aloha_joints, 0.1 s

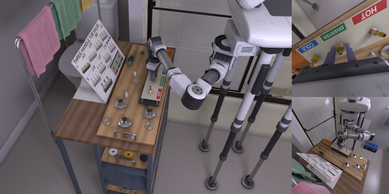R joints -62 93 78 131 79 97 137, 593 -21 92, 0 0 -100, 44 90 0, 31. Torso joints 597. Camera 663 1103 1096, -2 -69 -72, -100 1 2
[-1.085, 1.630, 1.357, 2.285, 1.383, 1.692, 2.385, 0.29, 0.597]

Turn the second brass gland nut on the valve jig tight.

[-1.097, 1.682, 1.381, 2.286, 1.360, 1.639, 1.890, 0.29, 0.597]
